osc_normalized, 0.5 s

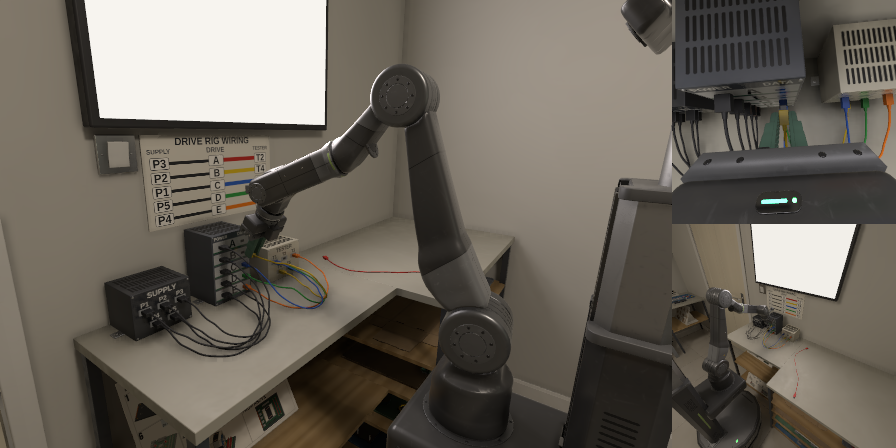R 649 7 136, 49 0 -87, 1 -100 0, 13. Base. Camera -85 652 459, 56 -79 -25, -81 -59 2

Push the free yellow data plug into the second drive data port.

[0.068, 0.000, 0.000, 0.000, 0.000, 0.000, 1.00, 0.000, 0.000, 0.000]
